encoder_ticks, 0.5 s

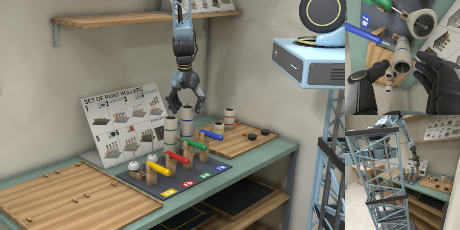R joints 22 57 -25 117 55 11 -69, 438 -437 221, -8 -19 -98, 93 -38 0, 68, tips 0 -46 176, 30 44 178, 0 44 178, -30 44 178. Torso joints 887. Base. Camera 507 1262 750, 0 -95 -32, -100 0 1
2300,2691,1758,3374,2679,2178,1266,68,0,-46,176,30,44,178,0,44,178,-30,44,178,887,0,0,2048

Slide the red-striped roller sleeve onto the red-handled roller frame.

2354,2645,1734,3381,2682,2215,1141,68,0,-47,176,30,44,178,0,45,178,-30,44,178,886,0,0,2048
